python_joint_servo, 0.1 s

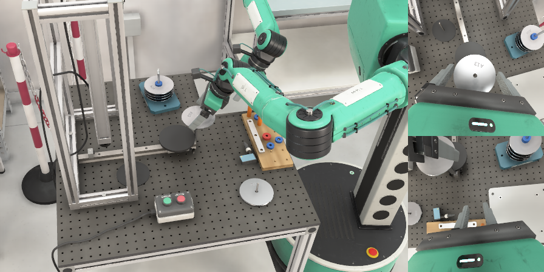R joints 77 20 -92 118 -134 86 82, 513 34 139, 48 15 -86, 30 -95 1, 34. L joints 94 41 -107 111 59 -62 -111, 635 154 155, 49 -9 -87, -19 -98 0, 104. Torso joints 643. Base. Camera 651 1314 1231, -2 -70 -71, -100 -1 4
right.servo_j([1.347, 0.345, -1.613, 2.061, -2.343, 1.493, 1.436])
right.gripper.move(0.034)
left.servo_j([1.645, 0.722, -1.866, 1.932, 1.030, -1.086, -1.937])
left.gripper.move(0.104)
torso.move(0.643)
base.move(0.000, 0.000, 0.000)

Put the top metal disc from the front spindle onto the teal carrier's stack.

right.servo_j([1.331, 0.260, -1.630, 2.117, -2.365, 1.573, 1.528])
left.servo_j([1.640, 0.597, -1.839, 1.807, 1.070, -1.084, -1.972])
left.gripper.move(0.097)
torso.move(0.641)
